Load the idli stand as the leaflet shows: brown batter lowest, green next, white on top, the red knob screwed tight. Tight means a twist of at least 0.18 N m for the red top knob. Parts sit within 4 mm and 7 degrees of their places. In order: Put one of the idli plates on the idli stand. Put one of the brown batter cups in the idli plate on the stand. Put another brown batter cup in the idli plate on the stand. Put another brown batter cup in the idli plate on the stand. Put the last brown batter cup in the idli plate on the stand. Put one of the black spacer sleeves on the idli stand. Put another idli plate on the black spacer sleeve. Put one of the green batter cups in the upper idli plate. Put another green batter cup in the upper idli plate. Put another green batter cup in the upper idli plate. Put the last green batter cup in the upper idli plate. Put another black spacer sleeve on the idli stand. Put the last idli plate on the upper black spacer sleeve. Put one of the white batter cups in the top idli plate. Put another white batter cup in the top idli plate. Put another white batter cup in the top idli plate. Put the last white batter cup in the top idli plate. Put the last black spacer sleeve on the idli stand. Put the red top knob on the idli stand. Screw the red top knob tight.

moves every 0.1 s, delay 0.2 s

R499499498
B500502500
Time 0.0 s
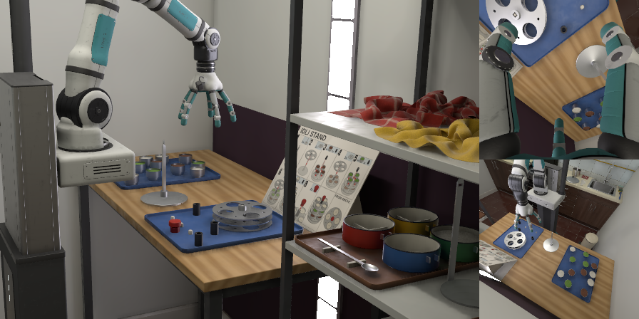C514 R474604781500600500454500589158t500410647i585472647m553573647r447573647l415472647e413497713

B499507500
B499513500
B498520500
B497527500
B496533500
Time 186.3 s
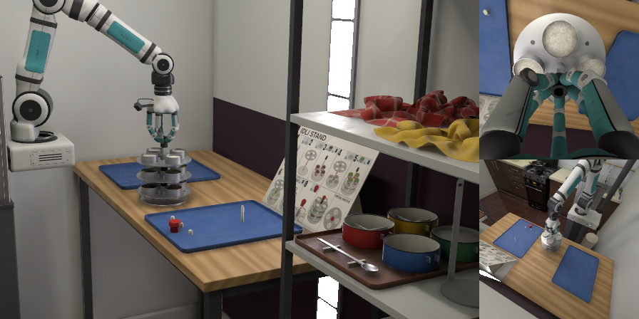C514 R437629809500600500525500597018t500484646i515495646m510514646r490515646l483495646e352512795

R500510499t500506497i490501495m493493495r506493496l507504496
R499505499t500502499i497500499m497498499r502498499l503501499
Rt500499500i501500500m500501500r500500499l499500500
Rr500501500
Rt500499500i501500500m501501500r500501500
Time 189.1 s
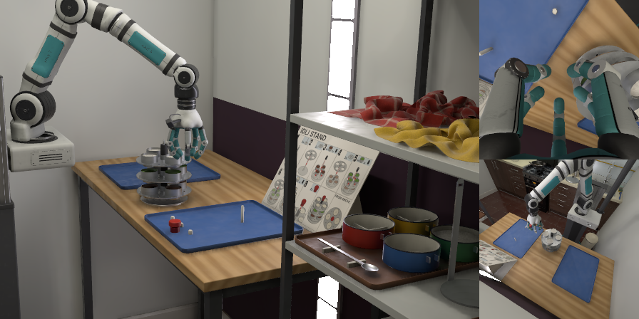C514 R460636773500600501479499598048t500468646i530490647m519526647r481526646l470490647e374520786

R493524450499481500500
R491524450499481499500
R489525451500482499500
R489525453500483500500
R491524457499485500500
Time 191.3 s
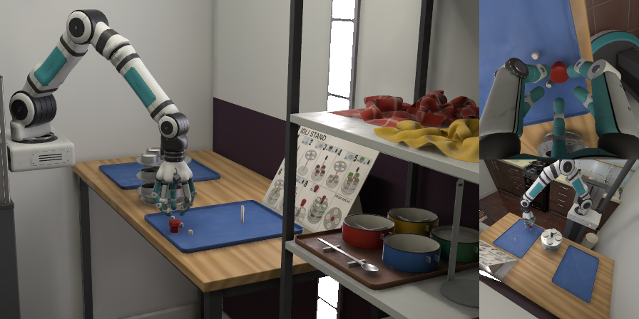C514 R454663729500600500429500570048t500468646i530490647m519526647r481526646l470490647e386533764

R499519500
R500516500t500502500i498501500m499498500r501499500l503501500
R499512501t500505500i495502500m497495500r503496500l506502500
R499508501
R499504501t500505500i495502500m496495500r503496500l506502500
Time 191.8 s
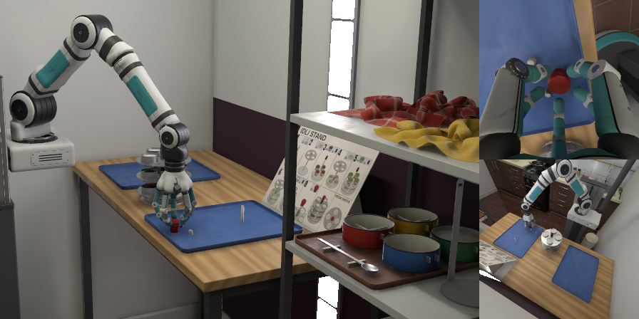C514 R454672729500600500429500571044t500470647i528491647m518524647r482525646l472491647e390537762

Rt500505500i495502500m496495500r503496500l506502500
Rt500505500i495501500m496495500r503496500l506502500
Rt500499500i499500499m499499499r503496500l501500499
Rt500502499i496501498m497496498r501499499l504501498
Rt500506497i491503496m494492495r504495497l510503495
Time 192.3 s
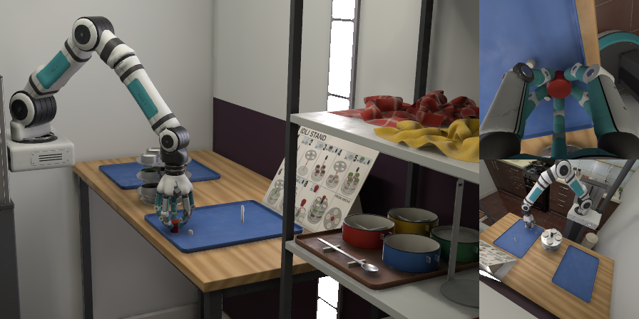C514 R454673729500600500429500571034t500474647i524492647m515520648r486520647l477492648e391538762

R499497500t500510496i486504494m491488493r506491494l515505493
R498484500t500511495i485505493m490486492r508489494l517506492
R498470503r508489494
R496462513
R494461526l516505492
R493463536500499500500
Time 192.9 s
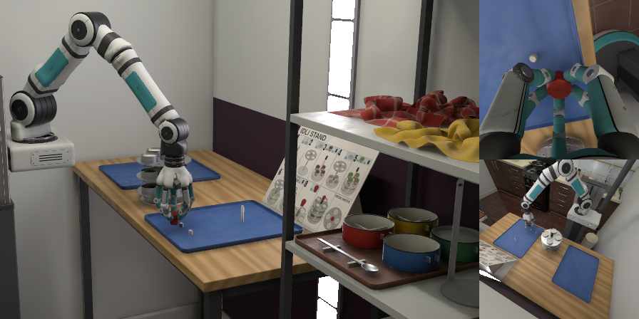C514 R454663731500600500429500571031t500476646i523493647m514519647r486519646l478493647e386532766

R492466541500498500500
R491468543
R490469544501498501500
R490470545501498501500
R491471545501498500500
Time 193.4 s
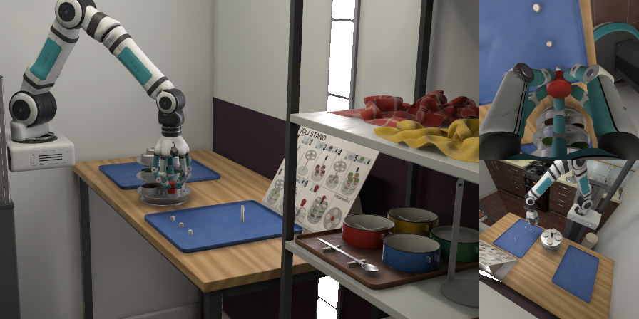C514 R449645753500600499427501569031t500476646i523493647m514519647r486519646l478493647e372520779

R491471545501498500500
R491471545
R491471545501498500500
R491472545501498500500
R490473546501498501500
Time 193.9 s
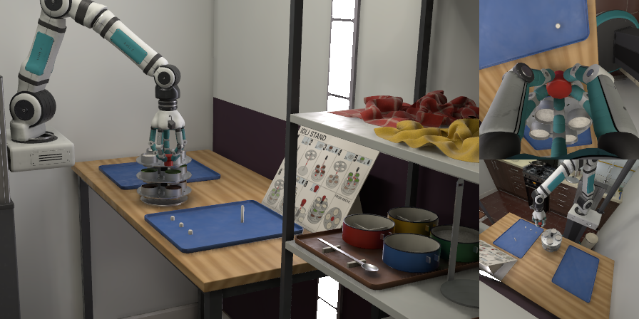C514 R444630777501600500425501566031t500476646i523493647m514519647r486519646l478493647e358514788

R491474546500498501500
R492477544
R492481542501499500500
R493488536501499500500
R494496528501499500500
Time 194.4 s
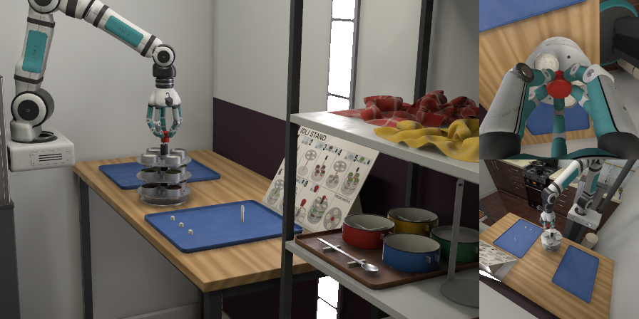C514 R439617801500600499423501564031t500476646i523493647m514519647r486519646l478493647e347511793

R497503517
R499507508
R499506502
hold
hold
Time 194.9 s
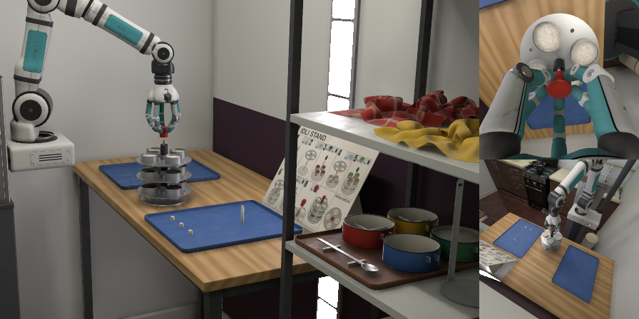C514 R438619810500600500423500563031t500476646i523493647m514519647r486519646l478493647e347511794

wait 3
R500500498
hold
hold
R500499499
hold
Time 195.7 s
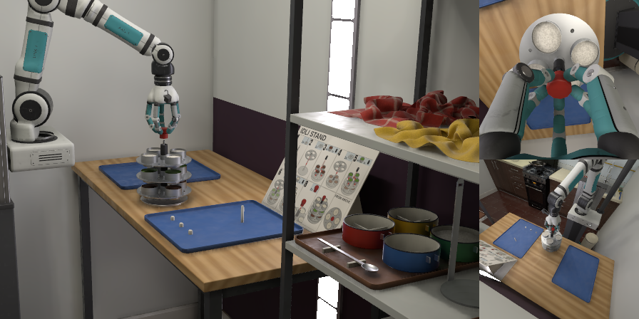C514 R438619810500600500423500563031t500476646i523493647m514519647r486519646l478493647e347511794

hold
R499500499
R499502499500499500500
R500505499
R500509499
R499510499
R499508499r507489494l517504492
R500504499
